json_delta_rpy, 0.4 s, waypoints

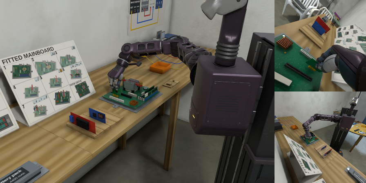R 412 -462 66, 4 -2 -100, 59 81 1, 0, tips 13 35 104, 20 42 106, 5 43 104, -9 36 47, -18 35 43. Base. Camera 317 779 651, -1 -90 -43, -100 -1 5

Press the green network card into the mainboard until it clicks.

{"arm": {"position": {"x": 0.2, "y": -0.7, "z": 5.1}, "rotation": {"roll": -0.1, "pitch": 0.5, "yaw": 0.2}, "thumb": {"thumb_x": 4.3, "thumb_y": 30.0, "thumb_z": -17.0}, "index": {"index_x": -5.6, "index_y": -15.8, "index_z": -8.0}, "middle": {"middle_x": -0.7, "middle_y": -14.0, "middle_z": -8.0}, "ring": {"ring_x": -0.3, "ring_y": -0.6, "ring_z": -0.2}, "little": {"little_x": 0.3, "little_y": 0.0, "little_z": -0.1}}}
